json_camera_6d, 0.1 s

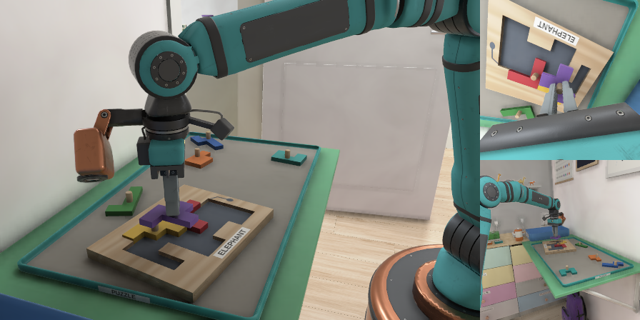R -108 72 651, 0 92 40, 11 40 -91, 12. Camera 416, 0 -92 -40
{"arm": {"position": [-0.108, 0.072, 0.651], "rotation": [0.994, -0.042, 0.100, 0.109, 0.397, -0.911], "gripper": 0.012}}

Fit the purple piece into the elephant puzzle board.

{"arm": {"position": [-0.100, 0.091, 0.658], "rotation": [0.999, -0.019, 0.044, 0.048, 0.399, -0.916], "gripper": 0.000}}
